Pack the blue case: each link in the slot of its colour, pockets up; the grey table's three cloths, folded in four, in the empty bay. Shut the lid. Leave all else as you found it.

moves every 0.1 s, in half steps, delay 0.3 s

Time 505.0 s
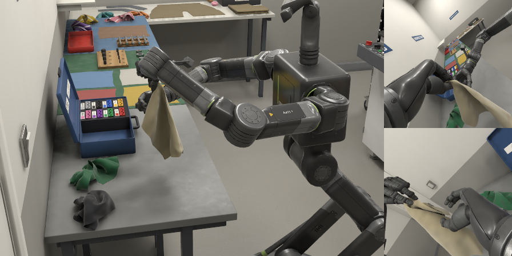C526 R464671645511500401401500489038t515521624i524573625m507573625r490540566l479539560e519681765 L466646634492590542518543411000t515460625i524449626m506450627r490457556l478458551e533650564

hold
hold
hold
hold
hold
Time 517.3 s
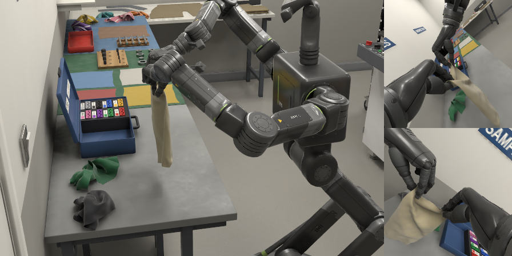C526 R465651653467592480411463473000t514539625i525548625m506549626r490543556l478542551e526606745 L469651629480593532527537411000t516459625i525448626m506449627r490457556l478458551e540652554

R500480500501502512500 L500482500489488522500e515474489
R500480500500502510500 L502482500489488520500e515476489
R500482500500502510500 L502482500489486520500
R500484500500504510500 L500484502489486520500
R500482500 L500482500489488518500
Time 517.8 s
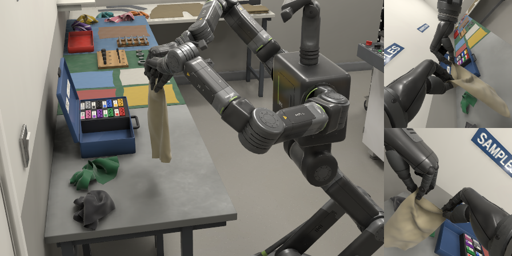C526 R464647652458589482415455475000t514539625i525548625m506549626r490543556l478542551e527604743 L468647629462590521531534411000t516459625i525448626m506449627r490457556l478458551e543647551

R500488500500502506500e504492496 L502488500491492514500
R500492502e504494498 L502490500493494512500
R500492502500500504500e502496500 L500492500496494508500
R502494502498500504500 L500496498498496504500
hold
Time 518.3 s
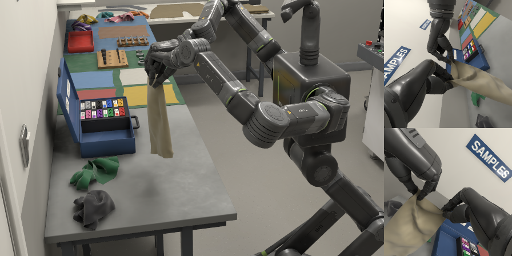C526 R463643652452586483417449477000t514539625i525548625m506549626r490543556l478542551e528603742 L468643629447585509535531412000t516459625i525448626m506449627r490457556l478458551e545643550

L502498498
hold
hold
B500499500
B501493500
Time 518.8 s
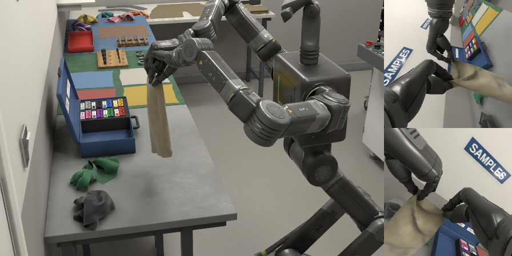C526 R463642652450585482418447477000t514539625i525548625m506549626r490543556l478542551e528602742 L468642629444583506536531412000t516459625i525448626m506449627r490457556l478458551e546642550

B502484500
R500500508 B504473500
B505463500
B506455500
B506449500
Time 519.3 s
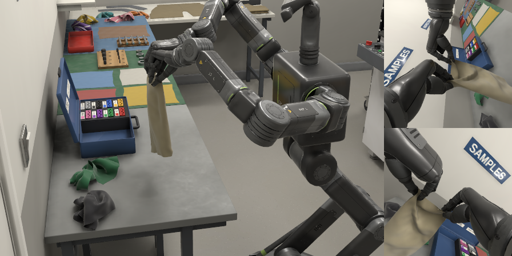C526 R463642653449585483419447477000t514539625i525548625m506549626r490543556l478542551e527602745 L467642631444583507536531412000t516459625i525448626m506449627r490457556l478458551e545642553

B507443501
B508440501
B508438500
B508438500
B508439500
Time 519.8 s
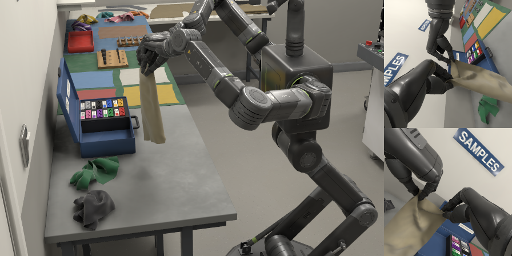C526 R454642679450585482418447477000t514539625i525548625m506549626r490543556l478542551e519602769 L459642656444583506536531412000t516459625i525448626m506449627r490457556l478458551e537641577

B508443500
B507449500
B506455500
B504463500
B503472501
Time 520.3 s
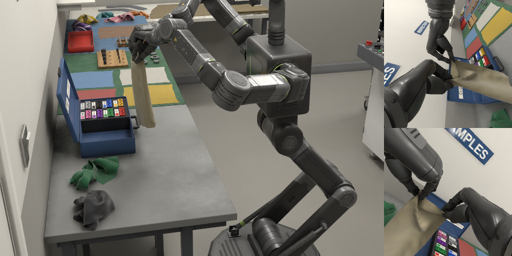C526 R443642711450585482418447478000t514539625i525548625m506549626r490543556l478542551e508602801 L447642689444583506536531412000t516459625i525448626m506449627r490457556l478458551e526642609

B502483501
B501493500
hold
hold
hold
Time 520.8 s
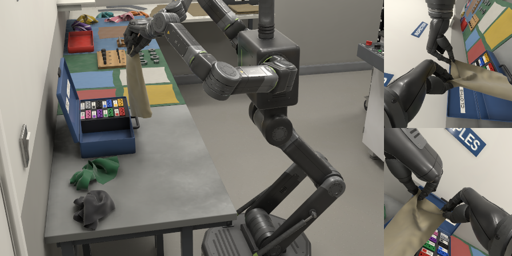C526 R437642729450584482419447477000t514539625i525548625m506549626r490543556l478542551e502602818 L442642706444583506536531412000t516459625i525448626m506449627r490457556l478458551e521642626

hold
hold
hold
hold
hold
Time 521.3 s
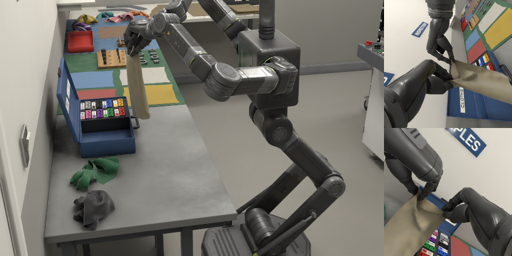C526 R437642727450585482419447477000t514539625i525548625m506549626r490543556l478542551e502602818 L442642705444583506536531412000t516459625i525448626m506449627r490457556l478458551e520642626

R502498500500500500500 L502498500500500500500
hold
L502498500
hold
hold
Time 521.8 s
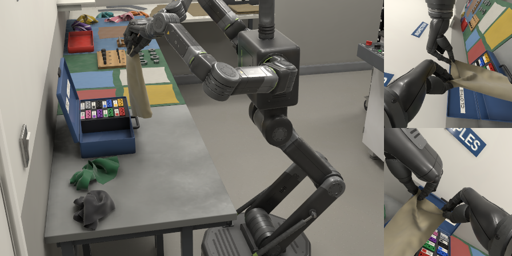C526 R437642728450585482419447477000t514539625i525548625m506549626r490543556l478542551e502602818 L442642705444583506536531412000t516459625i525448626m506449627r490457556l478458551e520642626

hold
hold
hold
hold
hold
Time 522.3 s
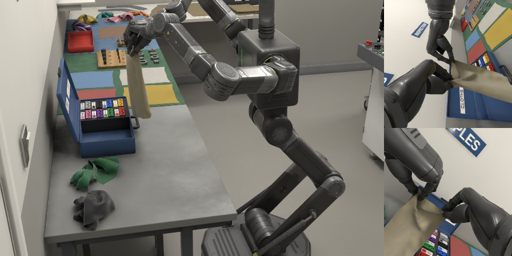C526 R437642728450585482419447477000t514539625i525548625m506549626r490543556l478542551e502602818 L442642706444583507536531412000t516459625i525448626m506449627r490457556l478458551e520642626

hold
hold
hold
hold
hold
hold
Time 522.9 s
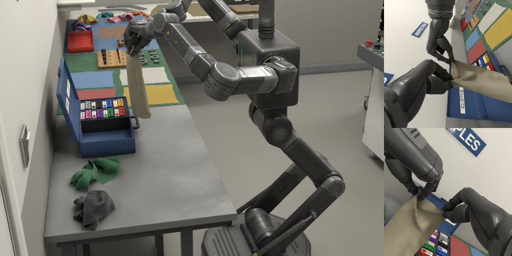C526 R437642728450585482418447477000t514539625i525548625m506549626r490543556l478542551e502602818 L442642706444583507536531412000t516459625i525448626m506449627r490457556l478458551e520642626

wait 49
R492498500 L492498498498500502500
R480498497500500502500 L478498495498500504500
R466500492500502502500 L460500492498498506500
R456500492498502502500 L450500490498498506500
R450498492498502502500 L444500489498498508500
R450498492498502504500e483508477 L444498491496500510500
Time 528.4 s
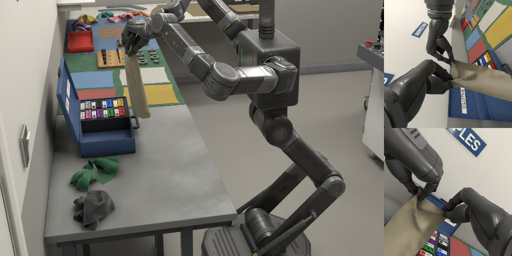C526 R434642727449584483419446477000t514539625i525548625m506549626r490543556l478542551e501603817 L439642705443582506535531412000t516459625i525448626m506449627r490457556l478458551e519642627

R450498490 L444498491496498510500
R450498490498502504500 L446498490498498508500
R450498490498502504500 L446498490498498508500
R448500492500502504500 L444498489496500510500
R448498492500502504500e481512471 L444498489496498510500e481500529
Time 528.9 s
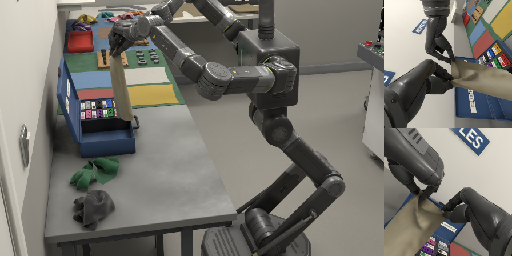C526 R421642724447583483419445479000t514539625i525548625m506549626r490543556l478542551e496605812 L424642702438578503534531411000t516459625i525448626m506449627r490457556l478458551e514643632

R450498492498502504500e483512469 L446500490498498508500e481498529
R450500490498502504500 L446498490498498508500
R450504492 L446500490498498508500
R450506492498502502500 L446504492498500508500
R452512494 L448512492498500506500
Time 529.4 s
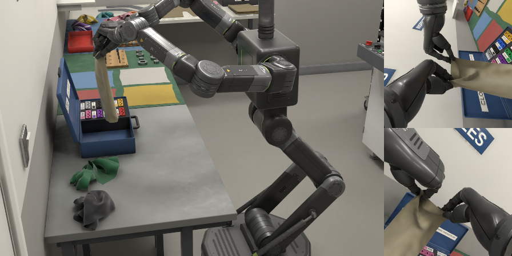C526 R408642721445582483420442481000t514539625i525548625m506549626r490543556l478542551e492608805 L410643699433574501533531411000t516459625i525448626m506449627r490457556l478458551e509644639

R454518492 L450518490498498504500
R456522494500500502500e481524471 L452522490
R462526494 L458528492
R470530497 L466534492500500502500
R478538499 L474540493
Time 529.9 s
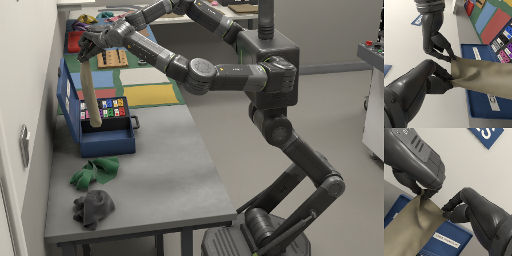C526 R395645718444581484420442483000t514539625i525548625m506549626r490543556l478542551e487614798 L396646697430571500532531410000t516459625i525448626m506449627r490457556l478458551e503646649

R484542499 L482546493
R492542502 L492548496
R500540502 L498550496
R504530504 L502536496
R504518504e496508500 L504522496
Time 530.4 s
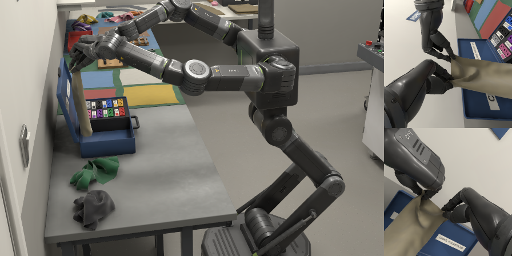C526 R388655717444581484421442483000t514539625i525548625m506549626r490543556l478542551e483620793 L388656695430571500531531410000t516459625i525448626m506449627r490457556l478458551e500650657

R502506504e498502496 L504508498
hold
hold
hold
hold
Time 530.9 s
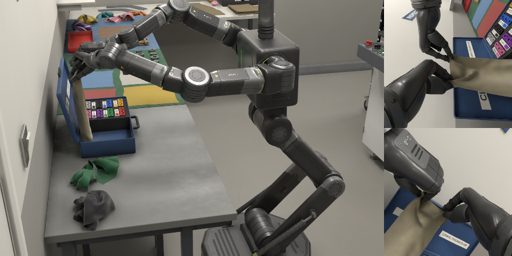C526 R388661717444581484421441483000t514539625i525548625m506549626r490543556l478542551e481623793 L388663695429571500531531410000t516459625i525448626m506449627r490457556l478458551e500655656

hold
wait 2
R502498502 L504498496
R502502496 L502504490
R501508488e490520492 L503510484
R501514484e486530491 L503518482
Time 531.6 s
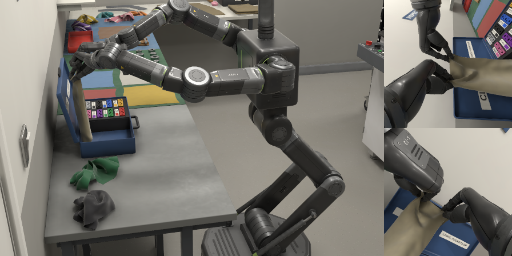C526 R388661717444581484421441483000t514539625i525548625m506549626r490543556l478542551e481623793 L388663695429571500531531410000t516459625i525448626m506449627r490457556l478458551e500655656

R503520486 L507524484
R508526492 L512530491e509518476
R516528499 L520530497
R522528503500500498500 L526528503500500496500
R526524507500500496500 L530524505500500494500
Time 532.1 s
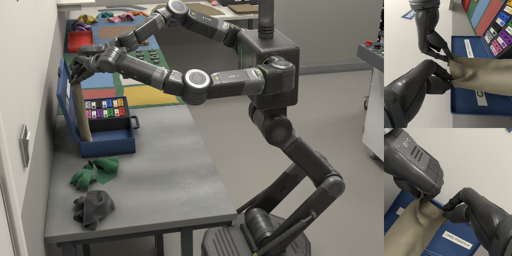C526 R388664714444581484421441483000t514539625i525548625m506549626r490543556l478542551e479627791 L388667693429571500531531410000t516459625i525448626m506450627r490457556l478458551e501658654

R530524507500500494500 L532522505500500492500
R532522507 L534522506502500492500
R534522508502500494500 L534522506502500492500
R532520507 L534522506500500492500
R528516505500500496500 L530518505500500492500
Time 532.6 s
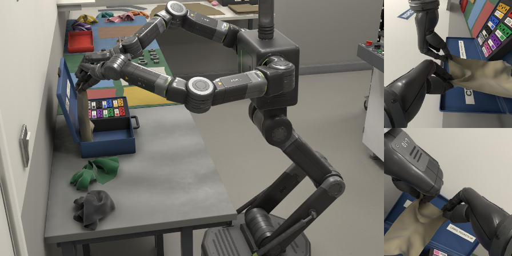C526 R393671714445582484419443483000t514539625i525548625m506549626r490543556l478542551e479629793 L393674693432573500533530410000t516459625i525448626m506450627r490457556l478458551e504661647

R522514505500500496500e502496504 L526514505500500494500
R514508505 L518508505500500496500
hold
hold
hold
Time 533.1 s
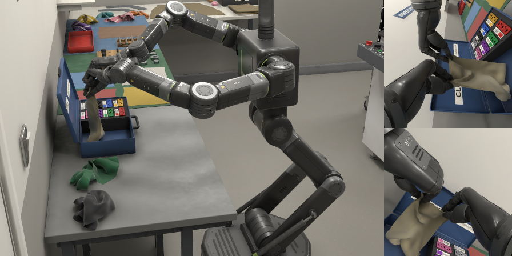C526 R400676715448584485417446482000t514539625i525548625m506549626r490543556l478542551e479629797 L400679694436577501534529411000t516459625i525448626m506450627r490457556l478458551e507664641

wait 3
R510502502500500498500 L510504500500500498500
R518510503 L518510503502500496500
R530520505500500496500 L528520505502500494500
R536526508502500494500 L536526508500500492500e515504479
R540530510502498492500 L542530508500500490500
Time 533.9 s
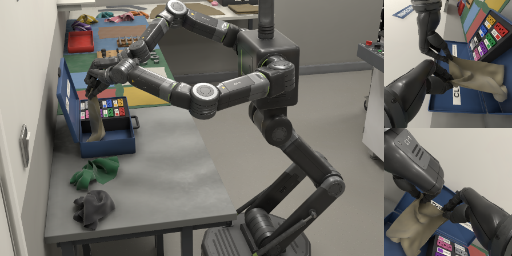C526 R401677716449585485417447482000t514539625i525548625m506549626r490543556l478542551e479629797 L402680695437578501535529411000t516459625i525448626m506450627r490457556l478458551e507664640

R542532508502498492500 L544528508502500490500
R542532510502500492500 L542532508503500488500
R542532508502500492500e502498506 L542530508501500488500
R542532508502500490500 L542530508501500488500
R544530508502500490500 L544528508503500488500
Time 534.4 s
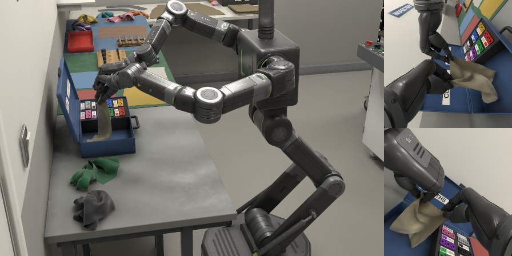C526 R409684717454588486414452481000t514539625i525548625m506549626r490543556l478542551e479630800 L410687696443582502537528411000t516459625i525448626m506450627r490457556l478458551e511666635

R544528510503500488500 L544528508503500488500
R544528510503500488500 L544526508503500488500
R542528510503498488500 L544526508503500488500
R542528508503498488500e500502504 L544526508503500488500
R536522506503500488500e502494500 L538522508500500490500
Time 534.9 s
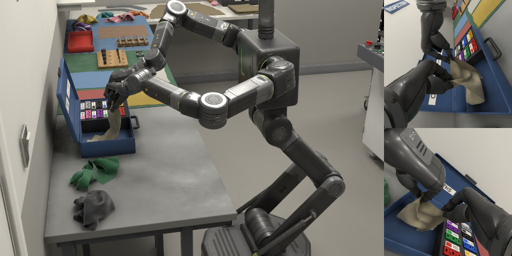C526 R420693719461591488411459480000t514539625i525548625m506549626r490543556l478542551e479630802 L421696699451587504539526412000t516459625i525448626m506450627r490457556l478458551e515668630

R528514505502500492500 L528514505500500492500
R516508505 L516508505
R506502502500500498500
hold
L502496500
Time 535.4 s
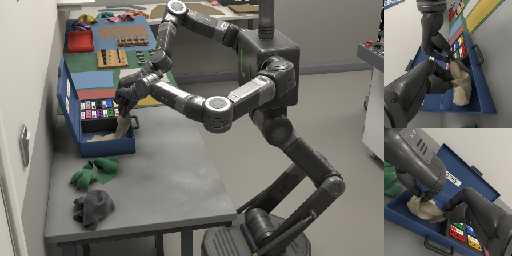C526 R429700721470595490408468479000t514539625i525548625m506549626r490543556l478542551e479630804 L431702701459591505542524412000t516458625i525448626m506450627r490457556l478458551e518670627

hold
hold
hold
hold
hold
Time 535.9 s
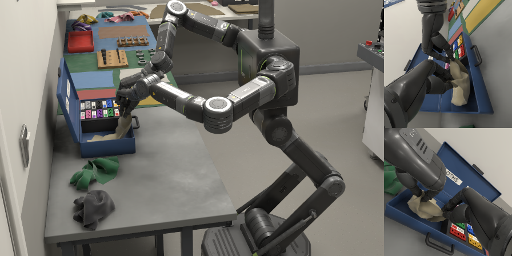C526 R430700721471595490407469479000t514539625i525548625m506549626r490543556l478542551e479630804 L431702701460591506542524412000t516458625i525448626m506450627r490457556l478458551e518671627

R502496504 L500498504
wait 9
R500508500 L502506500
R498516500 L500516500e498502502
R490522500 L490522500
R478520497 L482518497
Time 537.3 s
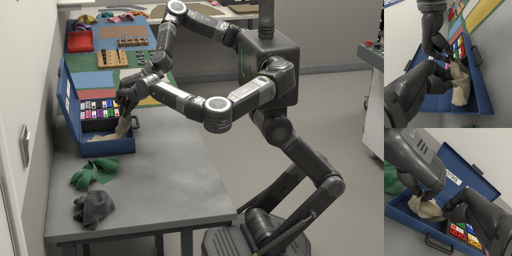C526 R430700722471595490407469479000t514539625i525548625m506549626r490543556l478542551e479630804 L431702701460591506542524412000t516458625i525448626m506450627r490457556l478458551e518671627

R468514495 L472514497
R462510494 L466508494
R460506494e495510484 L464506494
R458506494e495510482 L462506494
R460508494500500504500e493518482 L462508492
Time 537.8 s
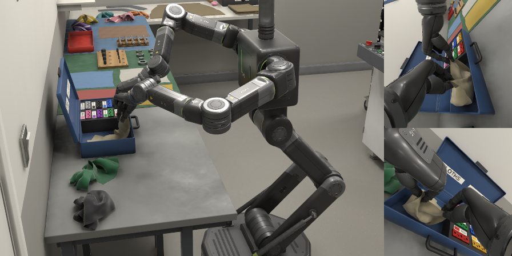C526 R425705721471595490407469479000t514539625i525548625m506549626r490543556l478542551e477635802 L427707700460592506542524412000t516458625i525448626m506450627r490457556l478458551e517672629

R460514494e493522484 L462510492500500502500
R462516494498500506500e493522482 L464514494
R462518494498500506500 L466516494498498504500
R466518494498500508500 L468518495
R470514495 L468514495500500504500
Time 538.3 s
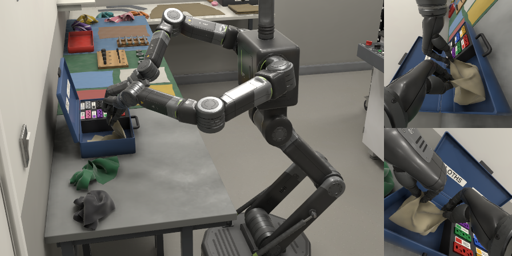C526 R414708719470595490408468479000t514539625i525548625m506549626r490543556l478542551e476638798 L417709698460591506542524412000t516458625i525448626m506450627r490457556l478458551e512674635

R478510495500500506500 L472512495500500504500
R484508497500500504500 L480508497
R492502500 L490504498
hold
L502498500
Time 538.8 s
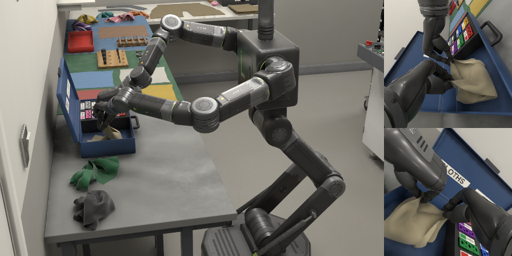C526 R406713717465593489409464479000t514539625i525548625m506549626r490543556l478542551e474644794 L409714697458591505541524412000t516458625i525448626m506450627r490457556l478458551e508677642

R502498502
hold
hold
R496504500 L496504500498500500500
R490510498 L490508500496498498500
R482518497 L486514499494498496500
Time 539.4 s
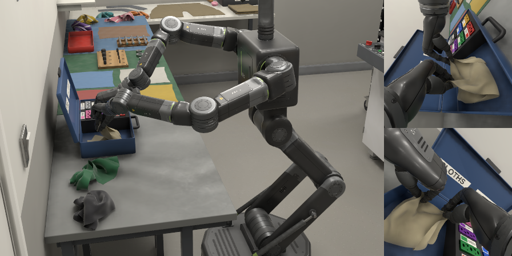C526 R404713716464593488410463479000t514539625i525548625m506549626r490543556l478542551e474645793 L407715696457590505542524412000t516458625i525448626m506450627r490457556l478458551e507678644

R478520497 L482516499492496496500
R478524495 L482520497492496498500
R478524495e497542486 L482520497492496498500
R480526495e498552494 L484520497492498498500
R484528497e498554494 L484520497494498498500
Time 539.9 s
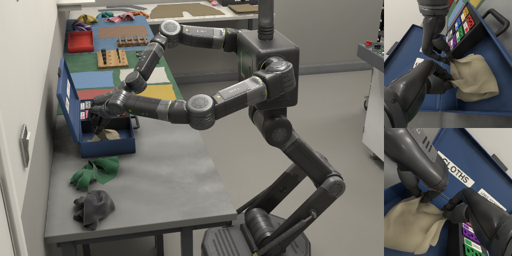C526 R400718716465593489409463479000t514539625i525548625m506549626r490543556l478542551e474649791 L403719696460592500544520412000t516458625i525448626m506450627r490457556l478458551e505677648

R488532497 L486524497
R488528497 L488522497
R490522498 L492520498
R494514500 L496516498
L500508498
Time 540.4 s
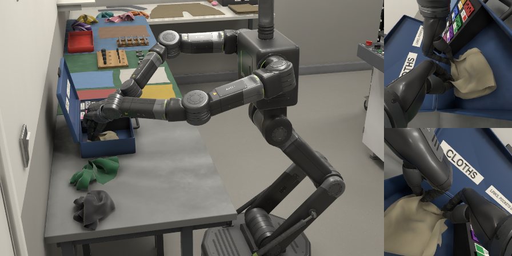C526 R395725714465593489409463479000t514539625i525548625m506549626r490543556l478542551e473660789 L399725694462592496546515412000t516458625i525448626m506450627r490457556l478458551e502677657

L502502500
hold
hold
hold
hold
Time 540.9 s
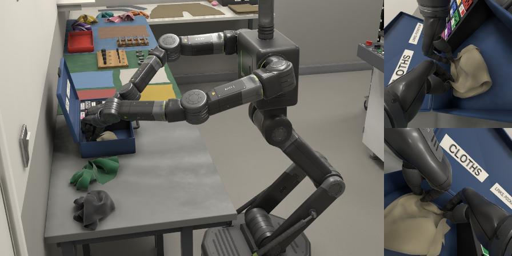C526 R394728714464593488410463479000t514539625i525548625m506549626r490543556l478542551e473663787 L397728694462592496546515412000t516458625i525448626m506450627r490457556l478458551e501678661

hold
L506496500
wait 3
R506490502 L508490500
R512480503 L512480501502502502500
R520464505 L520466501506502506500
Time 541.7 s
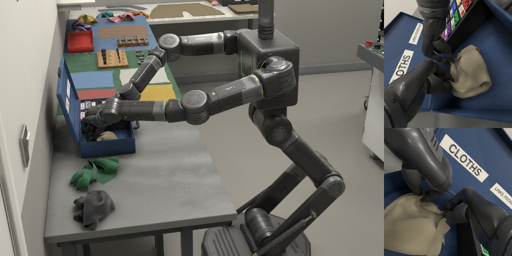C526 R394728714464593488410463479000t514539625i525548625m506549626r490543556l478542551e473663787 L398728694461592496546515412000t516458625i525448626m506450627r490457556l478458551e501679661

R528454507 L526456503508504508500e516494449
R532444507 L530450505508504508500
R534444508 L530448507508504506500
R536448508e503460524 L536454508506502504500
R538450510e505456524 L540454508506502502500
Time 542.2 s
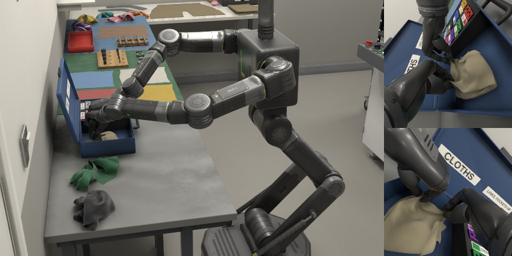C526 R398721715464593488410462479000t514539625i525548625m506549626r490543556l478542551e473659791 L401721695458591500543520412000t516458625i525448626m506450627r490457556l478458551e504678653

R544454508500500498500 L544458508
R548456510500500496500 L548460508
R552462510 L550464508500500498500
R550462510502500496500 L550466508500500496500
R550460510 L546464508
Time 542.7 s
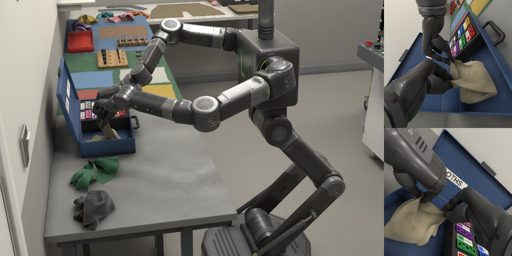C526 R407709717465593488409463480000t514539625i525548625m506549626r490543556l478542551e474648798 L410710697455589504541525412000t516458625i525448626m506450627r490457556l478458551e509676640

R546458508e509466518 L542460508e515474475
R536452508500500502500e511466515 L532456507500500502500e511472480
R526448505500500504500e510470510 L522450505500500504500
R510446502498500506500e510472510 L510450502500502506500
R494444500498500508500 L496446498498500508500
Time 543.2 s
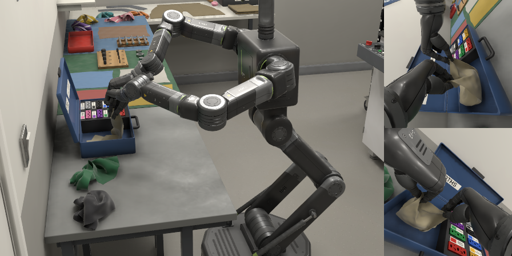C526 R419699719466593489409465479000t514539625i525548625m506549626r490543556l478542551e476641804 L421701699456590504541524412000t516458625i525448626m506450627r490457556l478458551e514670632

R480446497498500510500 L482448497498500510500
R472448497498500510500 L474450497498500510500
R464450494498500510500 L468454495498500510500
R462452494498500510500 L466456494498500510500
R464458494498500510500 L464458494500500510500
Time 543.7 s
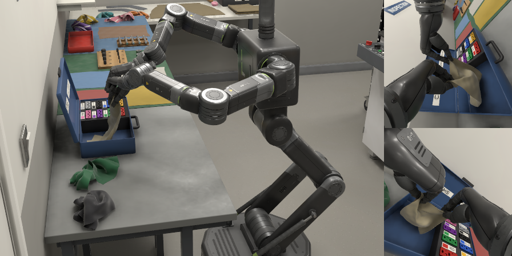C526 R418686719460591487411458480000t514539625i525548625m506549626r490543556l478542551e478634806 L420688699450587503539526412000t516458625i525448626m506450627r490457556l478458551e515664630

R468462495498500508500e501492486 L464460492500500508500
R476472497500500506500e501492486 L470470495498500506500
R484482497500500504500e500496492 L480478497498500506500
R492490500 L490486498
L498494498
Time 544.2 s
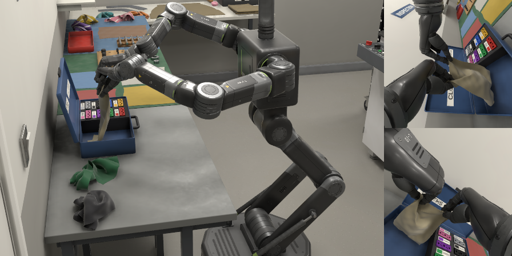C526 R408675717454587486415452481000t514539625i525548625m506549626r490543556l478542551e478632804 L411678697444583502537528412000t516459625i525448626m506450627r490457556l478458551e511661635

hold
hold
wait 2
L502500500
hold
hold
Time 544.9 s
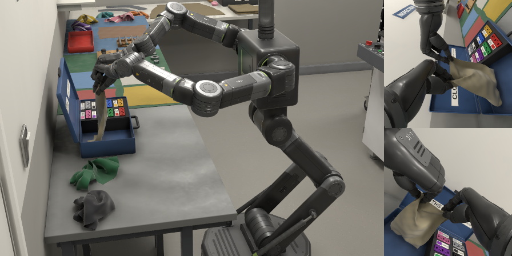C526 R407674717453587486415451481000t514539625i525548625m506549626r490543556l478542551e478632803 L408676696442582502537528411000t516459625i525448626m506450627r490457556l478458551e509660637

hold
hold
hold
hold
hold
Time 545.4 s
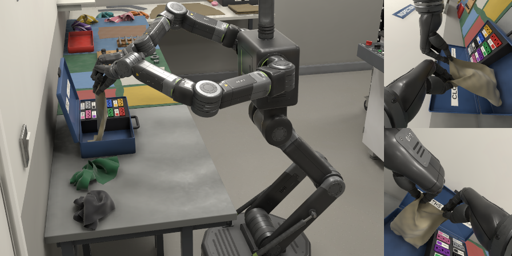C526 R407674717453587486415451481000t514539625i525548625m506549626r490543556l478542551e478632803 L408677696442582502537528411000t516459625i525448626m506450627r490457556l478458551e509660637

hold
R512502503 L510502502500500498500
R522506505500500498500 L520506505500500496500
R534514508500500494500 L534514506500500494500
R542518508502500492500 L544518508502500492500
R546522508502500492500 L548520508502500492500
R546524508502500492500e504496510 L546522508502500492500e517500477
R544526510502500490500 L546526508500500490500e515500481
R544526510502500490500 L544528508500500490500
